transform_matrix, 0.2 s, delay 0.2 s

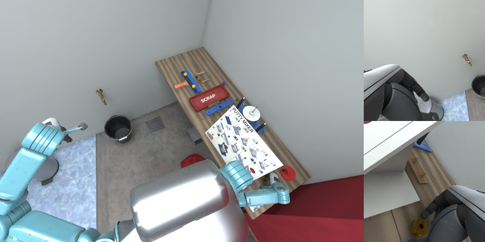R -85 -594 15, 0 0 -100, 53 -85 0, 28, tips 15 17 124, 15 77 125, 6 44 74. L 459 263 485, 3 1 -100, -94 -34 -3, 14, tips 15 -26 124, 15 -67 125, 7 -43 74. Base. Camera 62 31 1107, 38 -27 -88, -46 -88 8
right matrix: 0.850 0.528 -0.003 -0.085 0.528 -0.850 0.004 -0.594 -0.001 -0.005 -1.000 0.015; gripper: 0.028; thumb: 0.015 0.017 0.124; index: 0.015 0.077 0.125; middle: 0.006 0.044 0.074
left matrix: 0.342 -0.939 0.031 0.459 -0.940 -0.342 0.013 0.263 -0.002 -0.034 -0.999 0.485; gripper: 0.014; thumb: 0.015 -0.026 0.124; index: 0.015 -0.067 0.125; middle: 0.007 -0.043 0.074
base: 0.000 0.000 0.000

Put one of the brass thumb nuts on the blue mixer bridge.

right matrix: 0.850 0.527 -0.004 -0.085 0.527 -0.850 0.004 -0.594 -0.001 -0.005 -1.000 0.015; gripper: 0.020; thumb: 0.015 0.023 0.124; index: 0.015 0.070 0.125; middle: 0.007 0.044 0.074
left middle: 0.007 -0.044 0.074
